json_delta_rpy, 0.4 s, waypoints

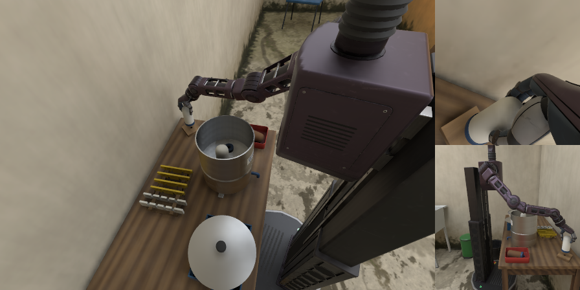R 638 -233 136, 0 0 -100, 99 -11 0, 41, tips 13 14 104, 18 68 105, 3 68 106, -10 61 102, -23 62 91. Base. Camera 70 342 810, 37 -52 -77, -87 -49 -8

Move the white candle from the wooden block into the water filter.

{"arm": {"position": {"x": -0.9, "y": 0.6, "z": 85.4}, "rotation": {"roll": -3.1, "pitch": 0.1, "yaw": 22.0}, "grip": 0.33, "thumb": {"thumb_x": 0.6, "thumb_y": 24.9, "thumb_z": -6.1}, "index": {"index_x": -1.0, "index_y": -14.6, "index_z": -2.0}, "middle": {"middle_x": 0.4, "middle_y": -9.9, "middle_z": -2.1}, "ring": {"ring_x": 0.0, "ring_y": -0.4, "ring_z": -0.1}, "little": {"little_x": 0.0, "little_y": 0.3, "little_z": 0.0}}}
